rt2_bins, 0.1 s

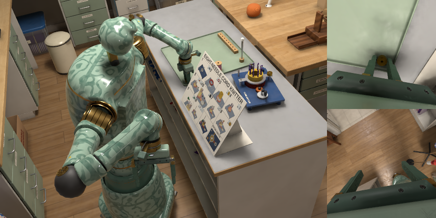R 344 -399 283, 10 -41 -91, -96 -26 1, 110. L 251 468 18, 0 0 -100, 55 -84 0, 30. Base. Camera 659 -1030 1241, -27 69 -68, 96 25 -12

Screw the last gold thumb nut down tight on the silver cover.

0 128 128 128 128 128 128 0 128 128 128 128 128 128 216 128 128 128
